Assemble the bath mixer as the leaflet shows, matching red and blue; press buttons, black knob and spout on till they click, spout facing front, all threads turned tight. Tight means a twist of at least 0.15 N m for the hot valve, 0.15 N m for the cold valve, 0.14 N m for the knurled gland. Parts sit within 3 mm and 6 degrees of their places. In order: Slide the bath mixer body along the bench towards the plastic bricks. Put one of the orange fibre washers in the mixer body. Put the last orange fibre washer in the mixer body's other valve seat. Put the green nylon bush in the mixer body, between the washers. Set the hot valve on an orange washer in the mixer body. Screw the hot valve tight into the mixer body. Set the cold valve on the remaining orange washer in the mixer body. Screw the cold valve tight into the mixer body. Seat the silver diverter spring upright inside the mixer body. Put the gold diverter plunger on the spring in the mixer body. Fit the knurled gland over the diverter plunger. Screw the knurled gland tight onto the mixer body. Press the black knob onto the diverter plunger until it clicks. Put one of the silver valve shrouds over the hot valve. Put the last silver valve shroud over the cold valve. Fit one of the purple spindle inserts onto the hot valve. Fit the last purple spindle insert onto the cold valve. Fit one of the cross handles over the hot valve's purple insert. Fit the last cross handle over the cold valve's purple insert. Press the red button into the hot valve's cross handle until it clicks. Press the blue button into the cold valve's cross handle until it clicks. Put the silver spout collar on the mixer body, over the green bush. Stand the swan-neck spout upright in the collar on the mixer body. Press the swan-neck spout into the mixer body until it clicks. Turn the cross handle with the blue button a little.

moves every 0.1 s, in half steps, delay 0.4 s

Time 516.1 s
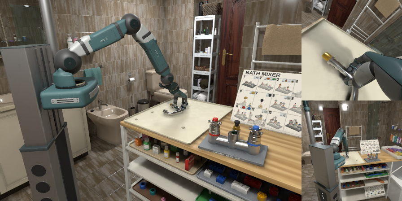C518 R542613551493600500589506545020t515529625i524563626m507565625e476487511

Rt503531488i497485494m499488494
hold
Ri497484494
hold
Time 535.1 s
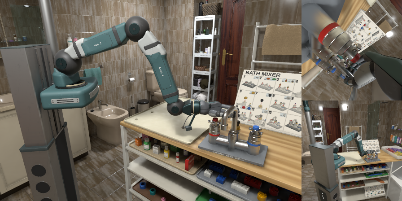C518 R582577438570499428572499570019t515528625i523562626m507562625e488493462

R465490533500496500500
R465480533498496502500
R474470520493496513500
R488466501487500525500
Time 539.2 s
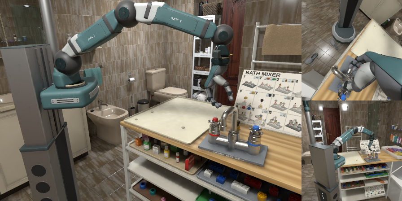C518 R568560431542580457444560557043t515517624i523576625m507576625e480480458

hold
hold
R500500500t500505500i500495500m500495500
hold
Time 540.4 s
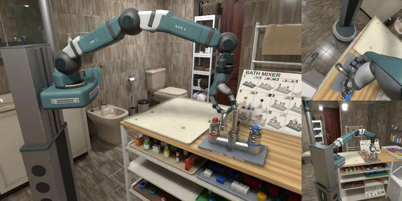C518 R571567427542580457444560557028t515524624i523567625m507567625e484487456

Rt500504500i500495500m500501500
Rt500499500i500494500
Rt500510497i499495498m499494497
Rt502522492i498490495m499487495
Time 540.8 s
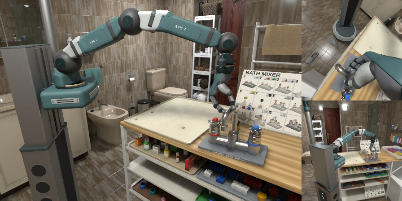C518 R571567427542580457444560557018t516528624i524562626m507562626e484487456

Rt503531487i497486493m499484493
Rm499487494
Ri498487495m499487494
Rt503524491i498489496m499488495
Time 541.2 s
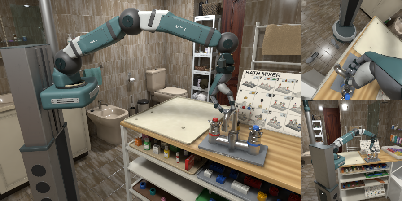C518 R571567427542580457444560557015t515530624i524559626m506560625e484487456

Rt502519493i499491497m499491496
R500500500500498500500t501514496i499494498m499493497
R504498500500488500500t501509498i500496499m499495498
R506496499500478500500t501504499i500499499m500497499
R508496499500472500500
R510496499500472500500m500498499
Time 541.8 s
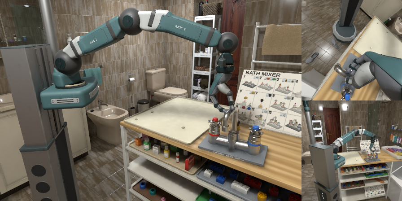C518 R571567427542580457444560557012t515532624i523558625m507559625e484487456

R506496499500482500500t499505499
Ri499497500
R500500500
hold
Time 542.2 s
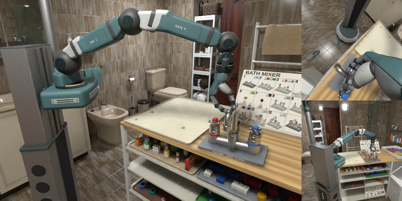C518 R572566427547580463437560549014t516530624i524559625m507559625e484487456

hold
R502508502
R504514504
R503520506500498500500t500506499m500498500
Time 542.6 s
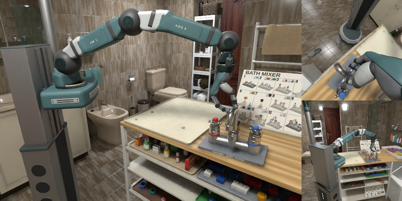C518 R573566427550580467433560544013t516531624i524559625m506559625e484487455

R505522507
R505520507t497508498
Rt495509498m500499500
Rt496509498i500499500
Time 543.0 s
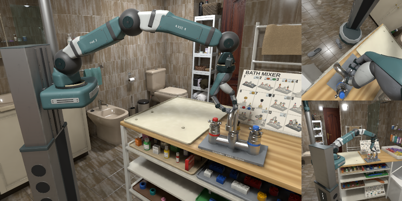C518 R573566427550580466434560544013t516530624i523558625m506558624e484488456

hold
hold
R504518504
R503520506t495510498
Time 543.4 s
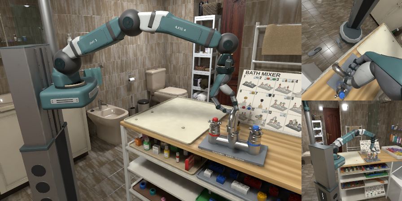C518 R574568427551579467434561544014t521527625i523556625m506557625e484488456

R503520506
R504520504t495510498
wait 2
R502512500
R500504498
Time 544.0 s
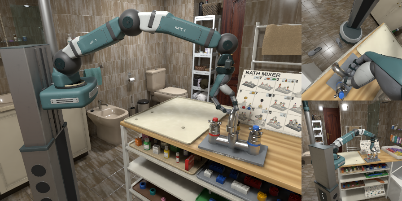C518 R574568428551579466434561544015t521526625i523556625m506557624e484488456

R498496496t496511498
R496492496i500499499m500499499
Rm500498499
R498498500500502500500t500507498
Rt502507498i500498499m500497499
R500500500
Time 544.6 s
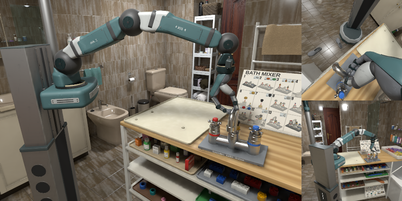C518 R574567427551579467434561544014t518528625i523557625m506557625e484488456

hold
R500506500m499497499
R502512502t502506499
R504516504
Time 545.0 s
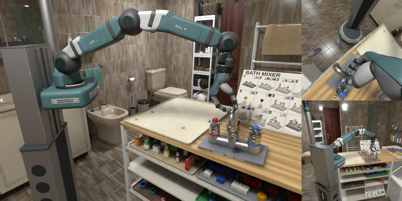C518 R573566427550580466434561544011t517530624i524556624m507557625e484487456

R506520505500498502500
R506526505
R506528505
R506528503t497510498i500500501m501500500
hold
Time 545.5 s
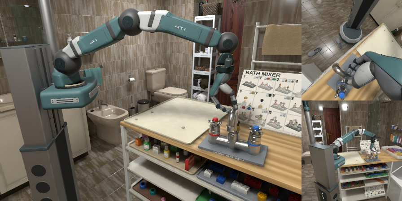C518 R573567428551579466434561544012t518529625i524555624m506556624e484487456

hold
hold
R504516498m499500500
R501508494
R501500492
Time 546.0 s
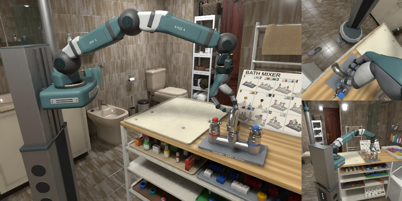C518 R574567428552579466435562544014t519526625i524555625m507555624e484488456

R499494494t498510498
R498494496500502502500t500508498i499498499m500498499
Rm500497499
R500498500500500500500i499497499m500497499
Rm500497499
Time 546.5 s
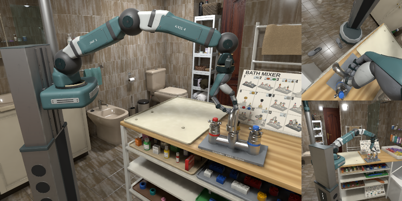C518 R573567428551579467434561544013t517529625i524556625m506557624e484487456

R502502500t500503500i500499500
Rt500501500i500501500m500499500
Rt500499500i500502500m500502500
Rt500496500i500504500m500504500
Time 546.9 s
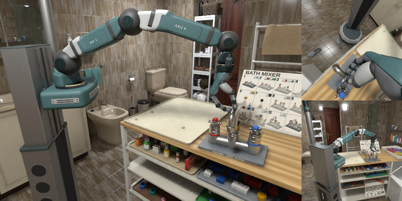C518 R573566427550580467434560544007t517533624i523555624m506556624e484487456

Rt500494500i500506500m500506500
Rt499483500i501517501m500517501
Rt498482500i501516501
Rt499492501i501512501
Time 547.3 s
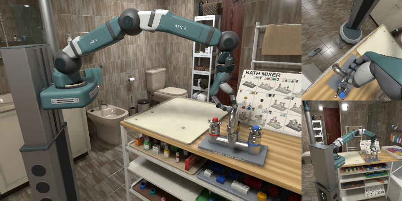C518 R573566427550580467434560544008t517533624i523555624m506556624e484487455

Rt499500500i500505500m500504500
Ri500502500m500502500
hold
hold
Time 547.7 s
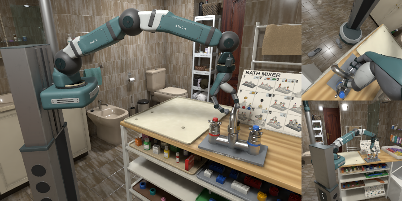C518 R573566427550580467434560544036t516519624i524570625m506571625e484487455

hold
hold
R500498500
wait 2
R496496502
R494492503
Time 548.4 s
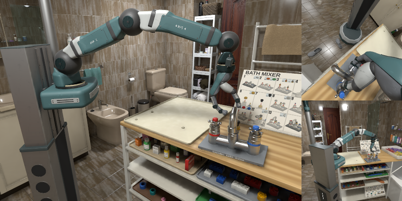C518 R573566427550580467434560544041t515519624i524575625m506575625e484487455

R491486505
R487484507
R487482509
R487480509
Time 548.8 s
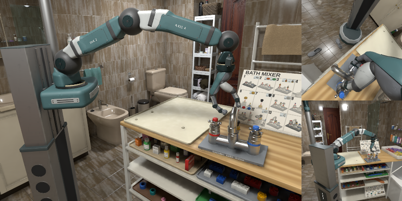C518 R573565427550580467434560544041t515519624i524575625m506575625e484487456

R491484507
R494490503
hold
hold
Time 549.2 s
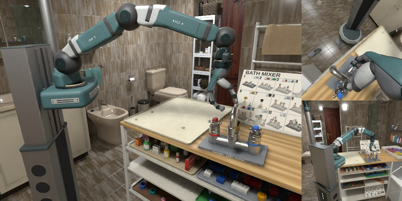C518 R571562429550580467434561544041t515519624i524575625m506575625e482483456

hold
hold
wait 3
R500480502500504498500t500502500i500499500m500499500
R502464502500512498500t500509499i500496499m500496499
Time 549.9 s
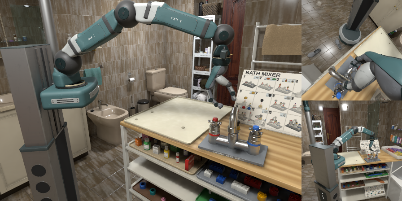C518 R569560429550580467434560544041t515519624i524575625m506575625e480480457

R502468502499524494500t500503500i500498500m500498500
R504488502499534492500t501510499i499495500m500495499
R506498503499538492500t500501500i500499500m500499500
R506500503501538492500t500497500i500501500
R504500502501538490500t499494501m500501501
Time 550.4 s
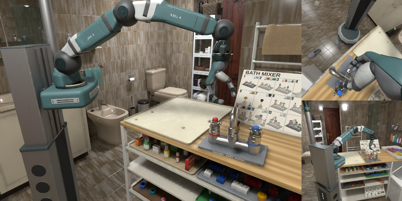C518 R570556430549579464437561548034t515523624i524572625m506573625e479479457

R504500502501538490500
R506500501503538490500
R506500501503540490500
R506500501503540490500
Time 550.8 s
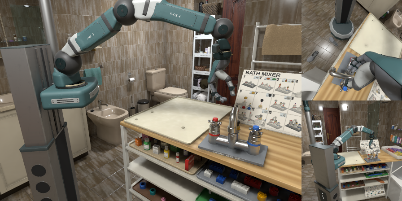C518 R570555430542576451456565562032t515524624i524571625m506571625e479478458

R506500501503538490500
R506500501505538490500
R506500501505538488500
R506500501505538488500
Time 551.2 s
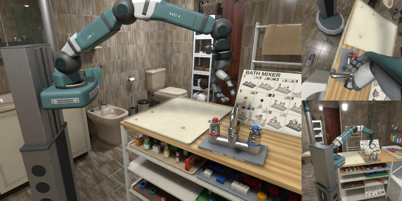C518 R571555429532574441480566573036t515521624i524572625m506572625e479477459

R506500499507538491500
R506500499507538491500
R506500499507538489500
R506498499507536489500
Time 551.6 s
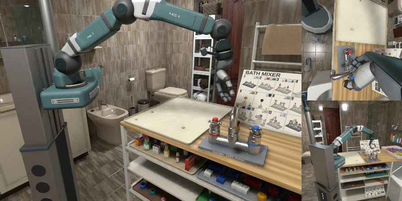C518 R572555429521574437506564577036t515521624i524572625m506572625e478477459

R504498498509536489500
R506500499509536489500
R506500497509538489500
R504498496509538489500
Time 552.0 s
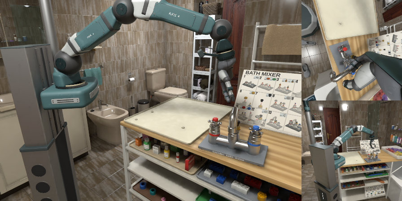C518 R573555429509577436532558575036t515521624i524572625m506572625e478476459

R504498496511536489500
R504498498511536489500
R506498497511536489500
R504498496511536489500
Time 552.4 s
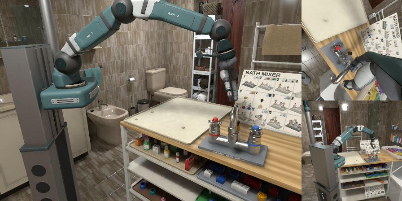C518 R573555428498580441555550566036t515521624i524572625m506572625e478476458

R505498494511536487500
R503498494513536487500
R503498494513536487500
R503498494513536487500
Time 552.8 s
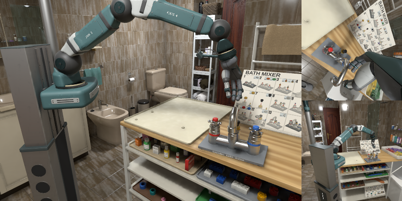C518 R574555428490585449575540553036t515521624i524572625m506572625e477475457

R502498496513534487500
R502498496513534487500
R503498494515534487500
R501498494515534487500
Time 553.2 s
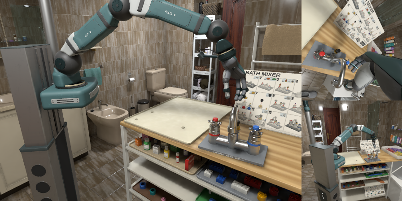C518 R575555427486591460590529534036t515521624i524572625m506572625e476474457

R501498494515534487500
R501498494515534487500
R501500492517534488500
R499500492517534486500
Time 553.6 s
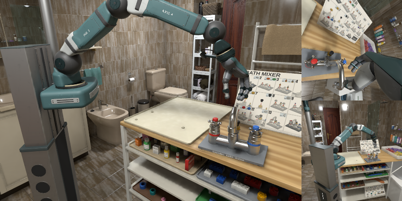C518 R575554427486595474598518513036t515521624i524572625m506572625e474472456

R499500494517534486500
R499498494517532486500
R499500494517532486500
R499502494517532486500
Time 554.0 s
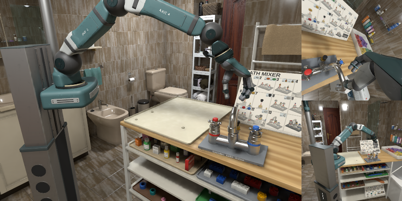C518 R575554426490599488599509490036t515521624i524572625m506572625e472470455

R499504494517530486500
R498512496513522489500
R498520498507512495500
R498516498502504498500
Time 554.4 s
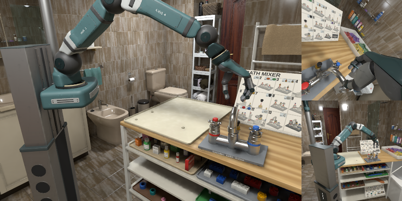C518 R576554425500600502594501467036t515521624i524572625m506572625e470467455

hold
hold
R500500500500500500500
hold
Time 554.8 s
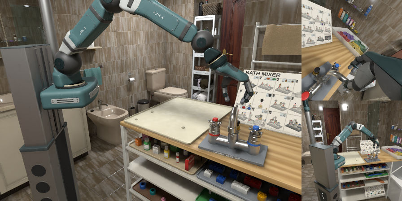C518 R576557425507599510589498455036t515521624i524572625m506572625e469467454

hold
hold
R502512502
R504526502
R504532502
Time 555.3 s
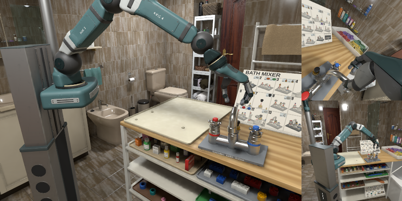C518 R576558425507599510589498454036t515521624i524572625m506572625e469467454

R502528502
R500522502
R500520502
hold
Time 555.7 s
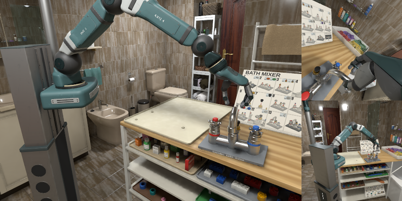C518 R576561425507599510589498454036t515521624i524572625m506572625e470468454

R502506500
hold
hold
Rt500506500i500496500m500495500
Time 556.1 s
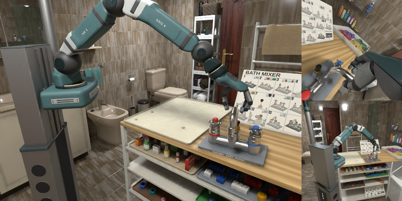C518 R576566425507599510589498455036t515521624i524572625m506572625e472470453

hold
Rt500506500i500496500m500495500
Rt500505500i500496500m500495500
Rt500504500i500496500m500495500
Rt500504500i500496500m500494500
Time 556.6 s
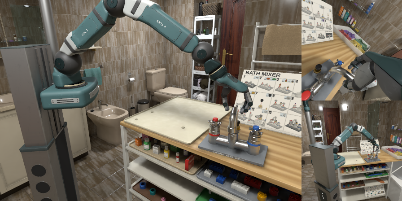C518 R576566425507599510589498455034t515522624i524572625m506571626e472471453

Rt500504500i500496500m500494500
Rt500502500i500496500m500499500
Rt500499500i500496500
Ri500496500
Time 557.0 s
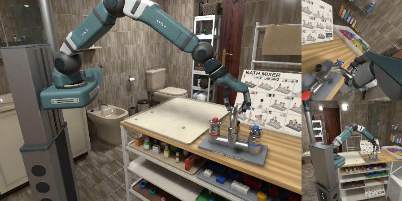C518 R576566425507599510589498455021t515529624i524566625m506564626e472471453

Ri500495500
Rt501510498i500498499m500495498
Rt502518495i499496498m500492497
Rt502524492i498493497m500490496
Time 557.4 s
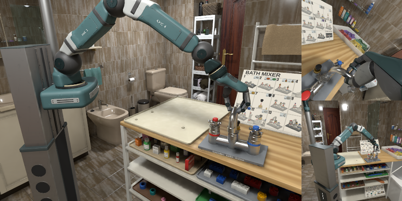C518 R576566425507599510589498455017t515530625i524562625m506562626e472471453

Ri498491497
R500500500t502520493m499489495
Rt501514496i499493498m499492497
Rt501509498i500496499m499494498
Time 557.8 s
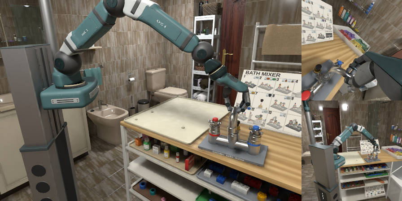C518 R576566425507599510589498455014t515532624i524560625m506560625e472471453

Rt500505498i500498499m500496498
hold
R500500502502502500500
R500498504504504498500t501507499m500497499
R499496506504506498500
R499496506506506499500
R502498504506508499500m499496499
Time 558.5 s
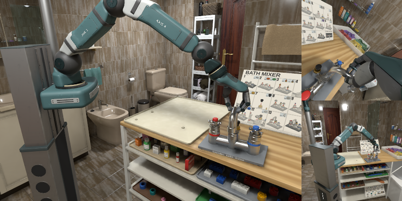C518 R576566425507599510589498455014t515532624i524560625m507560625e472471453

R502498504506506499500
R500498504504506498500
R499498506504506498500
R499498506504506498500
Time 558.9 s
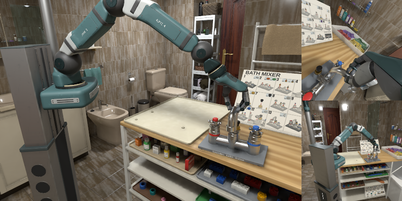C518 R576565426508599513587499451013t515532625i524560625m507561625e472470454

R499498506504506498500
R500498504504504498500t500507498m500495498
hold
Ri500499500
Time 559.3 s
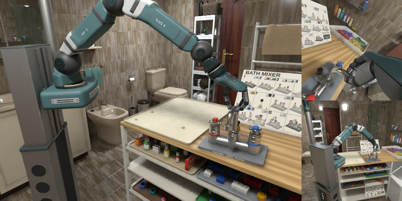C518 R576565427510598516585500447012t516532625i524560625m506560626e472470454

R502500500500500500500
Ri500499500m500495498
hold
R500502500
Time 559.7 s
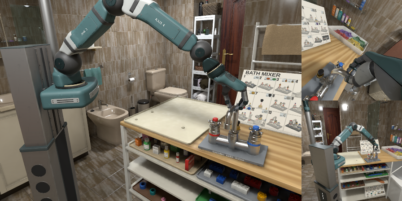C518 R576564428512598518583500445011t515534624i523559624m506560626e471469454

Ri500499500
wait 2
R500500500498498500500
R502500500
R502502502498496502500
R502502502i500498500m500495498
R502504502498498500500
R504508502498498500500
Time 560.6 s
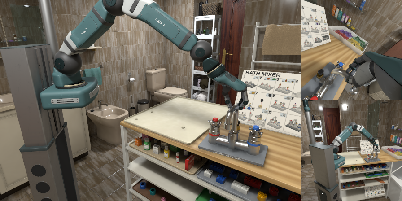C518 R576564428512598518584500445010t515534624i524558625m506560625e471469454

R504512504
R504516504
hold
hold
